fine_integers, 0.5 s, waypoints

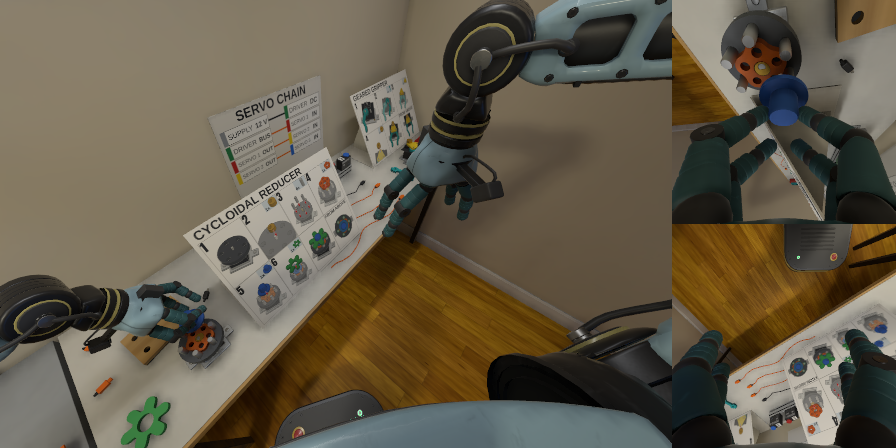R 343 -224 350, 0 0 -100, 0 100 0, 112, tips 19 -66 131, 19 66 131, -19 66 131, -19 -66 131. L 382 222 141, 21 -43 -88, 91 42 1, 24, tips 19 19 131, 19 -21 131, -19 -15 130, -19 15 130. Base. Camera 127 -20 629, 63 -17 -76, -26 -96 0
34346,-22423,35035,1,-31388,-37,11170,1859,-6584,13116,1857,6569,13122,-1857,6569,13122,-1857,-6569,13122,38182,22242,14084,14586,22717,-3532,2367,1855,1935,13094,1857,-2051,13094,-1857,-1478,12967,-1857,1465,12971,0,0,0

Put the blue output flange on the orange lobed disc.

34397,-22459,35016,1,-31408,-31,11170,1859,-6583,13117,1857,6567,13123,-1857,6567,13123,-1857,-6567,13123,35372,22047,13262,14687,22717,-3698,928,1855,1680,13040,1857,-1692,13022,-1857,-1597,13035,-1857,1520,13023,12,0,-5
